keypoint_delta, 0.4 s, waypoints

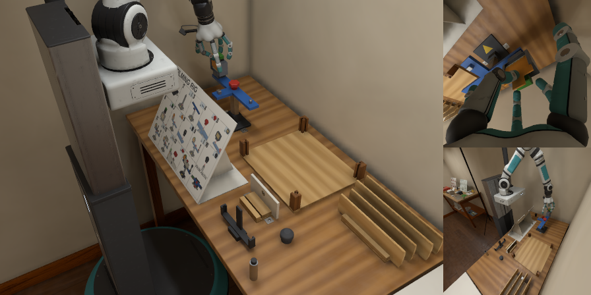R -53 783 1485, 16 98 8, 86 -17 47, 54, tips 0 -6 145, 89 -29 145, 28 38 149, -30 41 150, -89 -29 145. Base. Camera 1024, -2 64 77, 100 4 0

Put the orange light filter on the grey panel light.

R500511500491502496510498506t499501500i500500500m507509499r497505499l500500500 B500500500
